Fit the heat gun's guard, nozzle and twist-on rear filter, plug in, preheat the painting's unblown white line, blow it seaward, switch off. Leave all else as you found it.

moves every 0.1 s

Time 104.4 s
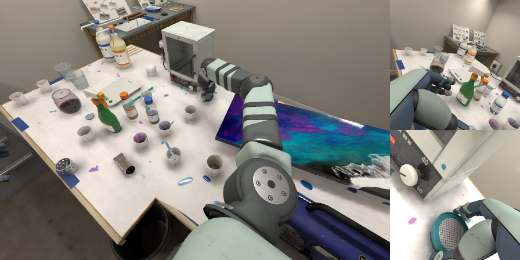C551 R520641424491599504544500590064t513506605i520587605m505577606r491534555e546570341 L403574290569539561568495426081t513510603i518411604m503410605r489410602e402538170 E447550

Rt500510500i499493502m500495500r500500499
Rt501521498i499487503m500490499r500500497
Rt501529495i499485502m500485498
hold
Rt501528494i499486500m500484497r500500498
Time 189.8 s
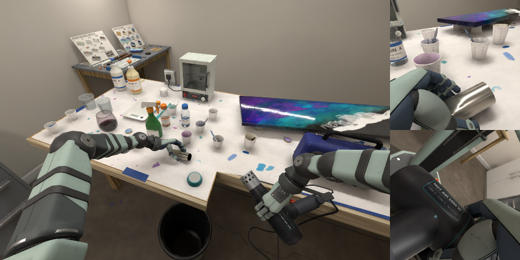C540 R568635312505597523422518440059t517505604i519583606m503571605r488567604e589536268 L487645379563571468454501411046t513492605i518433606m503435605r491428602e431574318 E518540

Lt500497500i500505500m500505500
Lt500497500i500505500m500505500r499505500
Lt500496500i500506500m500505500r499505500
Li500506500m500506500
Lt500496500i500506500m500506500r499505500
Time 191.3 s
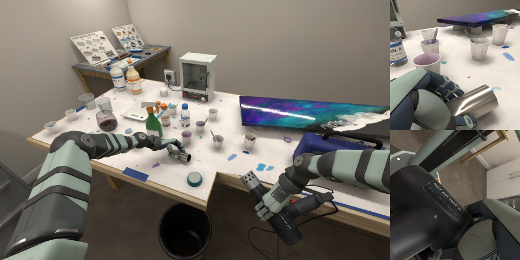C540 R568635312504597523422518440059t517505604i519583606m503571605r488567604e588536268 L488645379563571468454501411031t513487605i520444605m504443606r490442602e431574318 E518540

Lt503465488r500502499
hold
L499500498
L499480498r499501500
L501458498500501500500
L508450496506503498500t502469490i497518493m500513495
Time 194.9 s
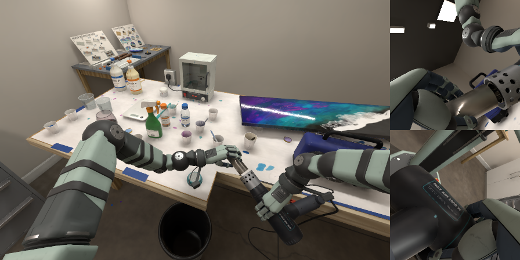C540 R568635312504597523422518440059t517505604i519583606m503571605r488567604e588536268 L542616345583554513446584498031t513487605i518444605m503443606r490443602e450569322 E518540

L501502496
hold
hold
L500500497t499474494r500503499
L502501496500501500500
hold
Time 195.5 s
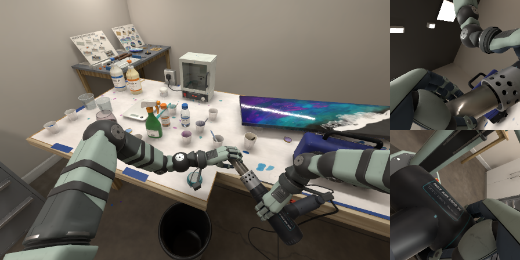C540 R568635312504597523422518440059t517505604i519583606m503571605r488567604e588536268 L543617344583554512446584499031t513488605i518444605m503443606r490443602e450569322 E518540

hold
hold
L500500498
L501501497
L501501496
L501502496
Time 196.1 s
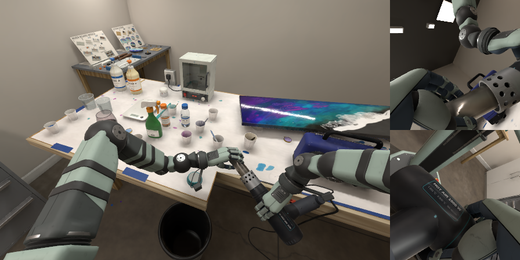C540 R568635312504597523422518440059t517505604i519583606m503571605r488567604e588536268 L543617344583554512446584499031t512488605i518445605m503443605r490443602e451569322 E518540

L501501496
L501501496
Lt501472493m501511496
Lt502469491i499515495m501512495
Lt503466489i499517494m501513494
Lt503464488
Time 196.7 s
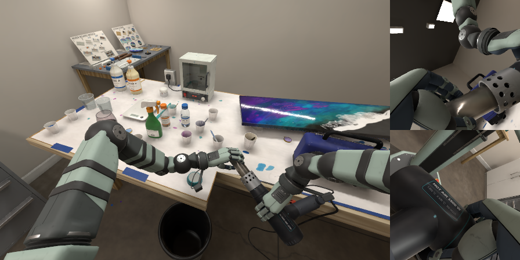C540 R568635312505597523422518440059t517505604i519583606m503571605r488567604e588536268 L544617343583554512446584499031t512488605i517445605m504443605r490443602e451569322 E518540

Li500518494r501504499
L498500501t503465489
L495498504
L496498504t503468491i499516495r500503499
Lt502474494i499512496m500511496r500502500
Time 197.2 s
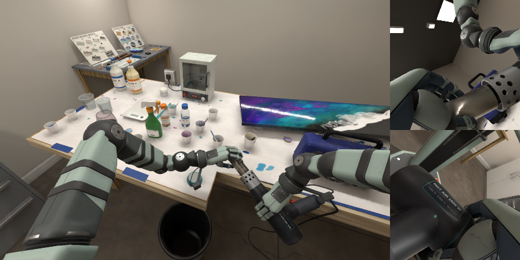C540 R568635312504597523422518440059t517505604i519583606m503571605r488567604e588536268 L543616345583554512446584499031t513488605i518445606m504443605r490443602e450568322 E518540

L499500499
Li499513496m500510496
hold
L500501498
L501501498500499499500
hold
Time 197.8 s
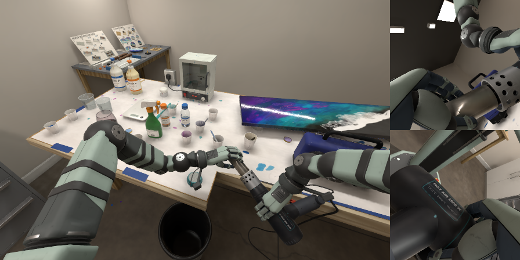C540 R568635312504597523422518440059t517505604i519583606m503571605r488567604e588536268 L543616345583554512446584498031t513488605i517444605m503443605r490443602e450569322 E518540

L500500498500500500500
hold
L500501499
hold
hold
L500500498
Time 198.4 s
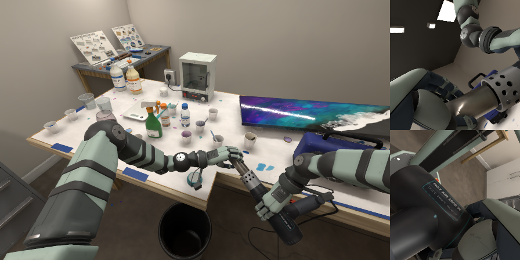C540 R568635312504597523422518440059t517505604i519583606m503571605r488567604e588536268 L543616345583554512446584498031t513488605i517444605m503443605r490443602e451569322 E518540

L500501496
L501501496
L501502496
L501501496
L501501496
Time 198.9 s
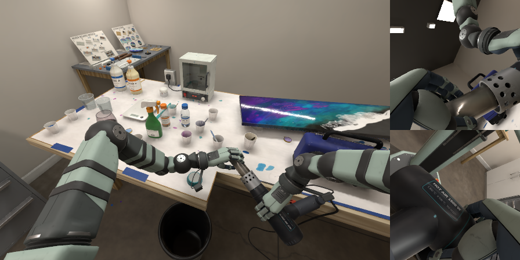C540 R568635312504597523422518440059t517505604i519583606m503571605r488567604e588536268 L544617343583554512446584498031t513488605i517444605m503443605r490443602e451569322 E518540

L501501496t501472493m500511496r500503499
Lt502469491i499515495m500512495r500504499
Lt503466490i499517494m501513495
Lt503464488i500518493m501513494r501505499
L500501498
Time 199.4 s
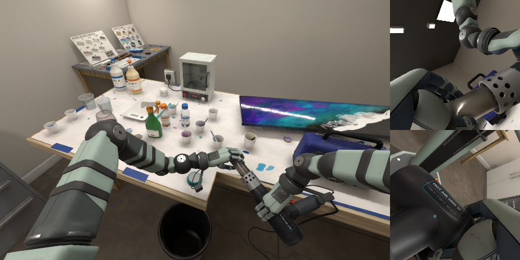C540 R568635312504597523422518440059t517505604i519583606m503571605r488567604e588536268 L544617343583554512446584498031t512488605i517445605m503443605r490444602e451569322 E518540

L499500500
L497499502
L496499503
L496499504t502472493i499513496m501511496r500503499
L497499502t501474494i499512496m501510496
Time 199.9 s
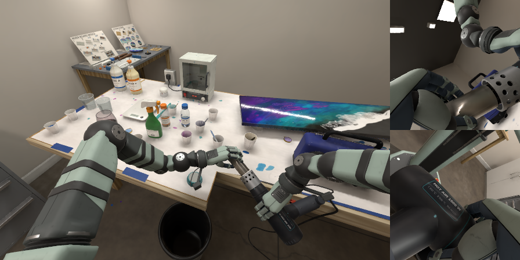C540 R568635312504597523422518440059t517505604i519583606m503571605r488567604e588536268 L543616345583554512446584498031t513488605i518445605m503444605r491444602e450569322 E518540

hold
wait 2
L500500497
L500501495501501501500
hold
L500501497501501501500
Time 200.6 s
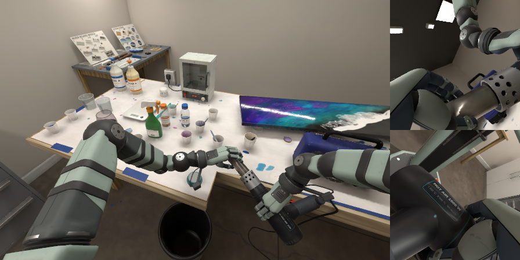C540 R568635312504597523422518440059t517505604i519583606m503571605r488567604e588536268 L543616344583554512445584499031t513488605i517445605m503444605r490444602e450568322 E518540

hold
hold
L500500498
L500501497
L501501496
L501501496
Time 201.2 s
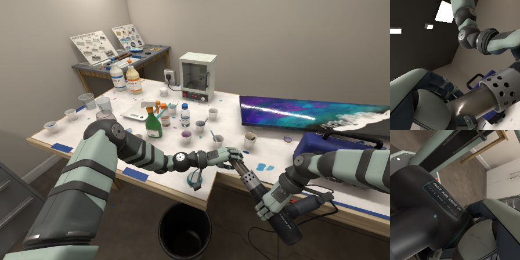C540 R568635312504597523422518440059t517505604i519583606m503571605r488567604e588536268 L543617343583555512445583500031t513488605i517445605m503444605r490444602e451568322 E518540

L501501496t499473493
hold
L500501497
hold
L500501498
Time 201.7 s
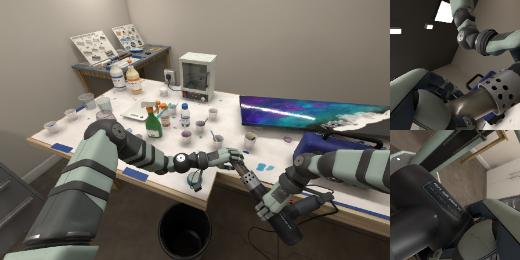C540 R568635312504597523422518440059t517505604i519583606m503571605r488567604e588536268 L543617343583555512445583500031t512488605i517445605m503444605r490444602e451568322 E518540

hold
hold
L498500501t502470492i500513496m501511496
L497499503t503467490i500515495m501512495r500504499
L496498504t502468491i499514495m501511495r500503499
L495498504t501474493i499512496m501510496
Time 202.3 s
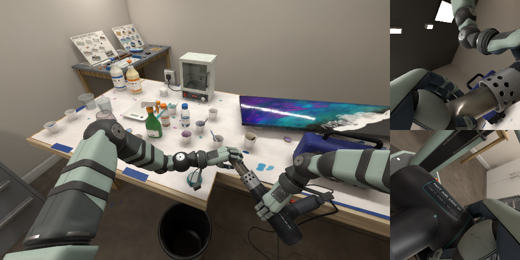C540 R568635312504597523422518440059t517505604i519583606m503571605r488567604e588536268 L543616344583555512445583500031t513488605i518445605m503444605r490444602e450568322 E518540

Lt501474494
L498499500
hold
hold
L501502498499500499500
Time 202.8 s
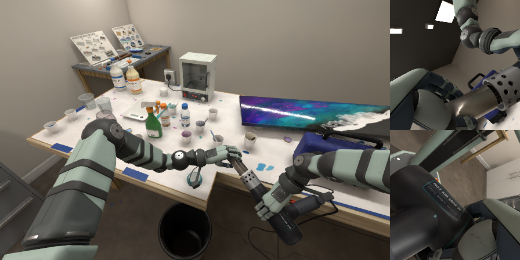C540 R568635312504597523422518440059t517505604i519583606m503571605r488567604e588536268 L542616345583555512445583500031t513488605i517445605m504444605r490444602e450568321 E518540

L503502496
hold
hold
hold
L500501498
L501502497
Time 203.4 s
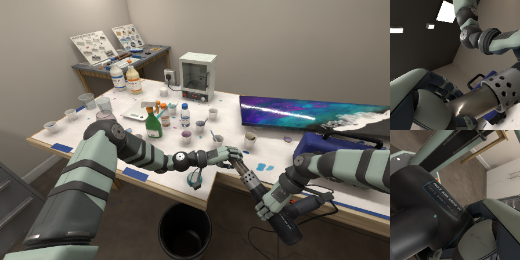C540 R568635312504597523422518440059t517505604i519583606m503571605r488567604e588536268 L543616344583554511446584499031t513488605i517445605m504444605r490444602e450568322 E518540

L501502496
L501501496
L501501496
L501501496
hold
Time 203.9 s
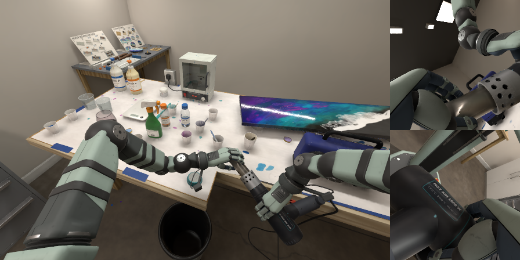C540 R568635312504597523422518440059t517505604i519583606m503571605r488567604e588536268 L544617343583554511446584499031t513488605i517445605m504444605r490444602e451569322 E518540

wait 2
L500501498t502473494i500513496m500508498
L501502496
L502502495
L502502494
L503502494
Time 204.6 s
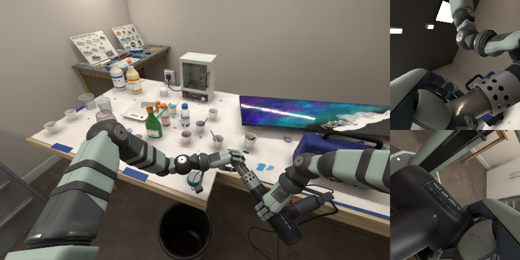C540 R568635312504597523422518440059t517505604i519583606m503571605r488567604e588536268 L545617342583554511446584499031t514488605i518445605m503444605r490444602e452569322 E518540

L503503494
R499498499 L503503493t502470492i499515495m500509497
L503504492499501500500t502467490i499517494m501510496r500503499
L503504492t503464488i499519493m501511496r500504499
L504504492
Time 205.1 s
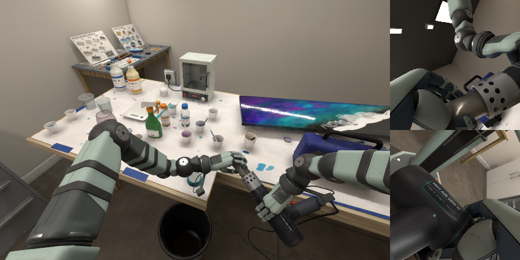C540 R568635311504597523422517440059t518505604i519583606m503571605r488567604e589536268 L546618340583554511446584499031t512488605i518445605m503444605r490444602e453569322 E518540

L504504492
L504504492
L504505491
L504505490
L504505490
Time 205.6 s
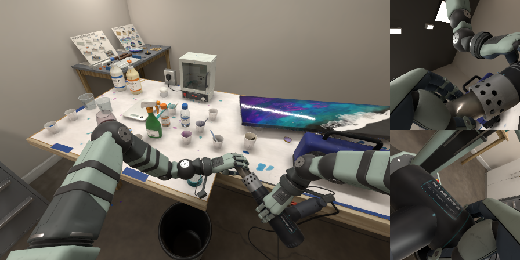C540 R569636311505597522422517440059t518505604i520583606m503571605r489567604e589536268 L547619338583554512446584499031t511487604i517445605m503443606r490443602e454570322 E518540

L505505489
L505506489
L506507488
L506507488
L505506489
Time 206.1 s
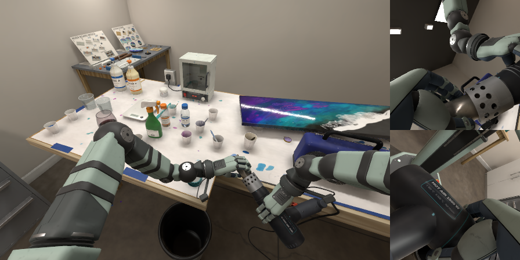C540 R569636311505597522422517440059t519505604i520583606m503571605r489567604e589536268 L549620336583554512446584499031t509487604i517445605m503443606r489443602e455571322 E518540

L505506489
L506507488
L505507488
hold
hold
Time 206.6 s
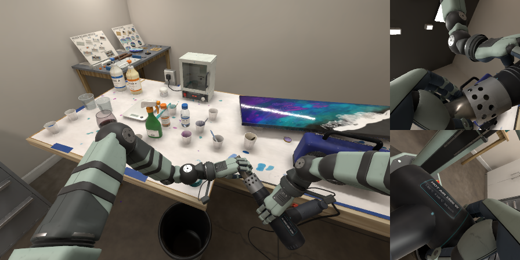C540 R569636310505597522422517440059t520505604i520583606m504571605r489566604e589536268 L550620335583554512446584499030t507487604i517445605m503443606r489442602e456571322 E518540

hold
L502504494
L500503496
L499503498
L499502499
L498501500
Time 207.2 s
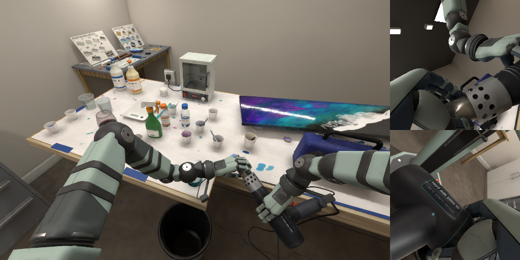C540 R569636311505597522422518440059t519505604i520583606m503571605r489566604e588536268 L549620336583554511446584499030t508487604i517445605m503443606r489442602e455571322 E518540

L497501501
L498501500t507465489
hold
hold
hold
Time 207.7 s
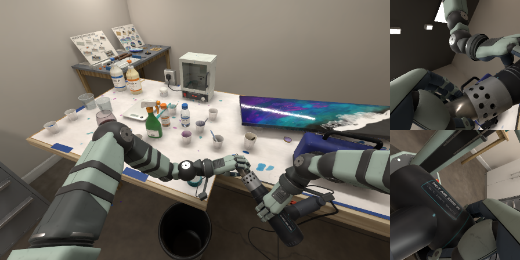C540 R568635312505597522422517440059t518505604i519583606m503571605r488567604e588536268 L548620337583554511446584499031t509487604i517445605m504443606r490443602e455570322 E518540

hold
Lt505465489
L499501499
L498501501
L497500502
Lt504468491i499516494m500511496r500505499
Lt503475494i500513496m500509497r500504499
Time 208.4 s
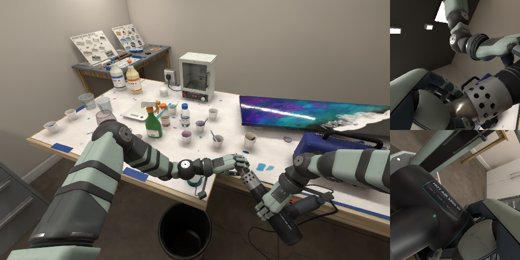C540 R568635312504597523422517440059t517505604i519583606m503571605r488567604e588536268 L547619338583554510446584499031t509487604i518445605m503443606r489443603e454570322 E518540

hold
Lt503471492i500515495m500510496
Lt501485498i499508498m500505499r500502499
Lt499500500i499500500m500501500r500501500
Lt500501500i499499500m500499500r500499500
hold
Lt500499500i500499500m500499500r500498500
Lt500500499i500499500m500499500
Lt500504499i500495499m500494499r500495500
Lt502505500i500488500m500490499r500491500
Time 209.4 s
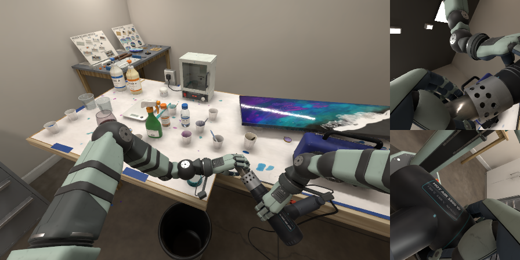C540 R568635312505597522422518440059t517505604i519583606m503571605r488567604e588536268 L547619338583554510446584499037t509490604i517442605m503440606r489440603e454570322 E518540

Lt503506500i500487499m500489499r500489500
Lt503506501i500487500m500489500r500489499
Li500492500m500492500r500491499
Lt501502500
Lt501499500
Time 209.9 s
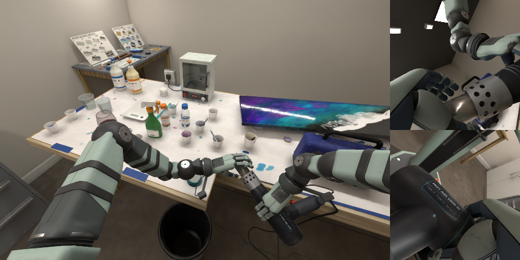C540 R568635312505597523422518440059t517505604i519583606m503571605r488567604e588536268 L547619338583554510446584499060t512498604i517425605m503425605r489425602e454570322 E518540

hold
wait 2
L488491501t500503500i500496500m500497500r500497500
L477482504t500506500i500493500m500493500r500493500
L471476506t500510500i500491500m500490500r500491500
L471476507t500509500i500491500m500491500r500492500
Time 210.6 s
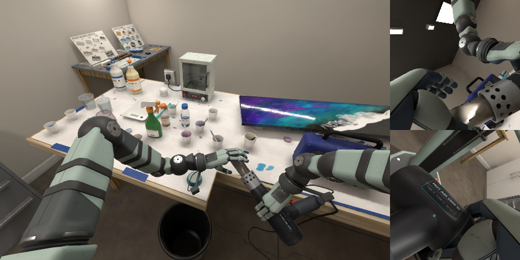C540 R568635312504597523422518440059t517505604i519583606m503571605r488567604e588536268 L540613339583554511446584499072t513503605i517418605m503418605r489418602e448564321 E518540

L472476508r500494500
L474477509
L475479508498497502500
R499498499500501499500 L477482508497494503500
R496495497500507503500 L482490505496492504500
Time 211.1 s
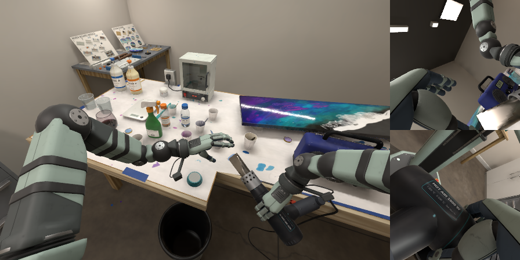C540 R568635312504597522421517441059t517505604i519583606m503571605r488567604e589536268 L527602345582556513444583494081t513508604i517414605m503413605r489412602e436553315 E518540

R493492495500513508500 L487498502494491505500
R492490494500515510500 L492503500494490506500
R492490495499516511500 L494505499494490506500
R492490496499516511500 L494506498494490506500
R494490497499516511500 L494507498494490506500
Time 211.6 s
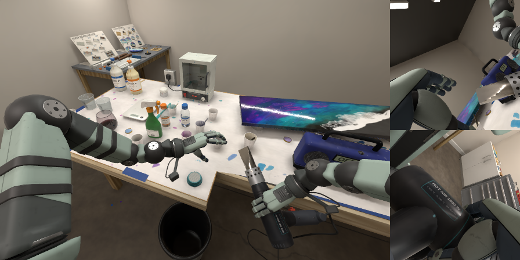C540 R564631310492597521407500463059t517505604i519583606m503571605r488567604e601539261 L521603346573566520439575475081t513508604i517414605m503413605r489412602e432545310 E518540

R494488498499516510500 L495507498494490506500
R496488498499516510500 L495507499494490506500
R497487499499516510500 L495507499494491506500
R499487500499516511500 L495507498494491506500
R500487502499516511500 L495507499494490506500
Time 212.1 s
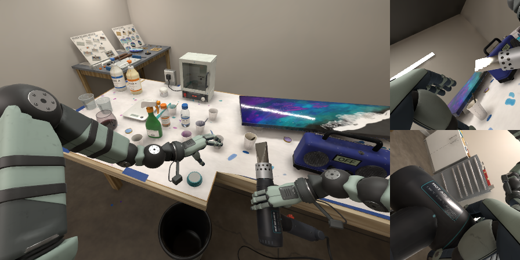C540 R562626311478595524403480491059t517505604i519583606m503571605r488567604e613543251 L519606346562575523438565456081t513508604i517414605m503413605r489412602e434539307 E518540

R502487502499516511500 L495508499494490506500
R503486502499516510500 L495508499495490506500
R504486502499516510500 L495507498495490506500
R506486503499516510500 L495507498494490506500
R508486503499516511500 L494507499494490506500
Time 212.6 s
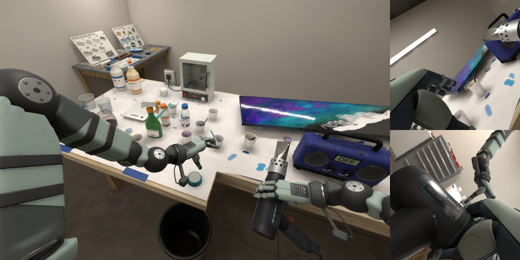C540 R563620313466589530411460519059t517505604i519583606m503571605r488567604e621549241 L516610347549584525441553439081t513508604i517414605m503413605r489412602e439531303 E518540

R510486504498516511500 L494508499494490506500
R511486504498516511500 L494508499494490506500
R512487504499516510500 L495507500494490506500
R514487504499516510500 L494508500494490506500
R516487503498516511500 L494508499494490506500
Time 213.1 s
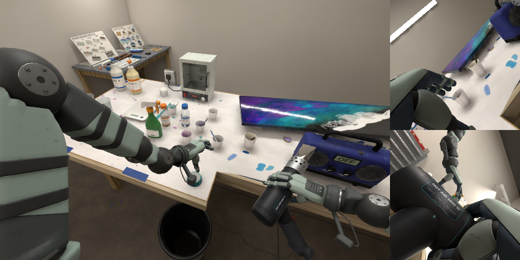C540 R570613316459582540430443544059t516505604i519583606m503571605r488567604e627556229 L513613347536591523449539424081t513508604i517414605m503413605r489412602e450523298 E518540

R517487503498516511500 L494508499494490505500
R519488502498516511500 L494507500494490505500
R520488502498516511500 L493507500494490506500
R521489502498516511500 L493508500494490506500
R523489501499516511500 L494507500494490506500
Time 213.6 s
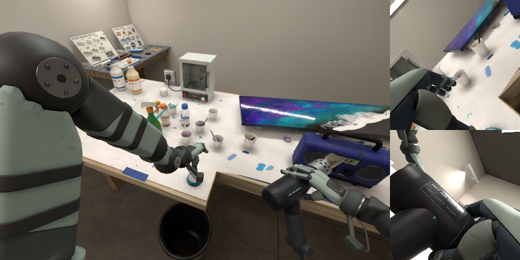C540 R580607318455573551459433561059t515505604i519583606m503571605r488567604e630563218 L510617347523596518460525412081t513508604i517414605m503413605r489412602e463519292 E518540

R524490500498516511500 L494507501494490506500
R525490500498516511500 L493507501494490506500
R526491499498516511500 L493508500494490505500
R527493498498516511500 L494508500494489505500
R529493497498516511500 L494508500494490506500
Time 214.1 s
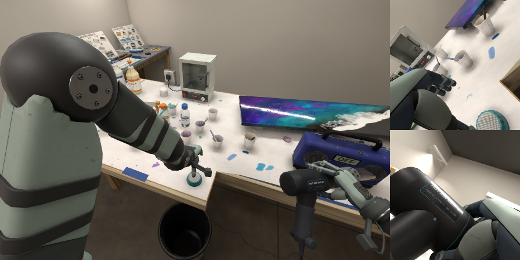C540 R594603318457565562493429570059t513505604i519582606m503571605r488568604e630575205 L507621348511599509476512404081t513508604i517414605m503413605r489412602e473519289 E518540

R529494496498516511500t505551482 L494508500494490506500
R527494496499515510500t506551482e494530483 L494508500494490506500
R522495497499512509500e495519489 L494507500495491505500
R512497498499507505500e498506495 L495505500497494503500
R503498499499503502500e500500499
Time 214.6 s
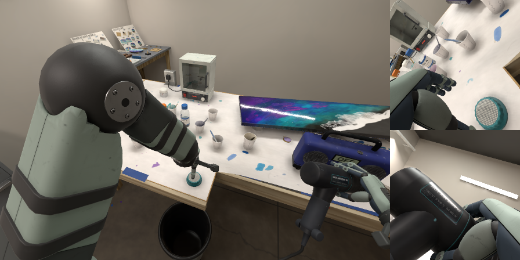C540 R607601317462559571520431569059t512505604i520582606m503572605r488568604e627589196 L505624348501600501491501400081t513508604i517414605m503413605r489412602e480520288 E518540

R498499499
hold
R498498499499500501500
hold
R499499499499500501500 L498501499
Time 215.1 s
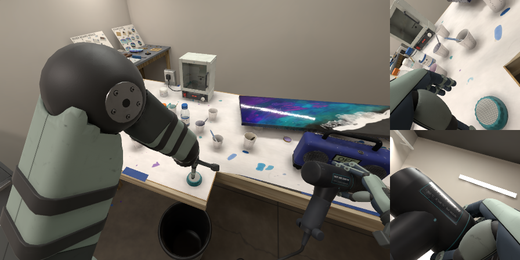C540 R607601317462560571521431569059t512505604i520582606m503572605r488568604e627589196 L505624348500600501491501400081t513508604i517414605m503413605r489412602e480520288 E518540

R498499500499500501500
hold
hold
R499499499499500501500
L498501499
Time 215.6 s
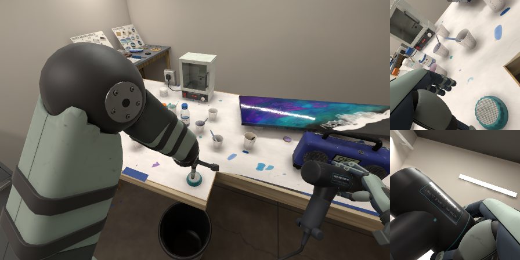C540 R607601317461560570522432570059t512505604i520582606m503572605r488568604e628588196 L504624348501600501491501400081t513508604i517414605m503413605r489412602e480520288 E518540

hold
hold
hold
hold
Lr500501500
